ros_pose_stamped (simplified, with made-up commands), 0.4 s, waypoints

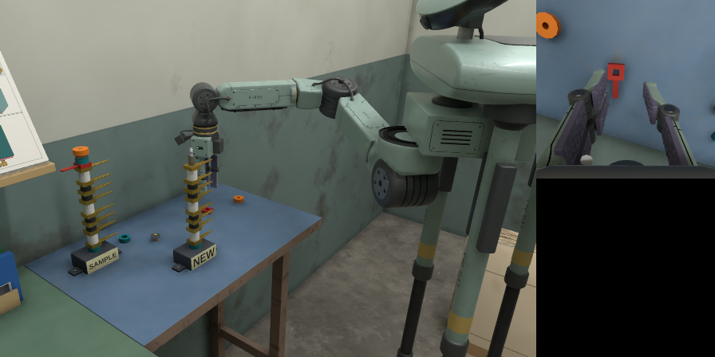R 706 -230 96, -1 0 -100, 16 99 0, 39. Base. Camera 459 924 608, 6 -92 -39, -100 -8 3
pose: {position: {x: 0.7062, y: -0.2302, z: 0.0955}, orientation: {x: -0.080, y: -0.997, z: 0.000, w: 0.003}}
gripper: {position: 0.0385}
base: {forward: 0.0000, left: 0.0000, turn_left: 0.000}

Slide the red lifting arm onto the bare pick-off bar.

pose: {position: {x: 0.7112, y: -0.2467, z: 0.0327}, orientation: {x: -0.109, y: -0.994, z: -0.002, w: -0.002}}
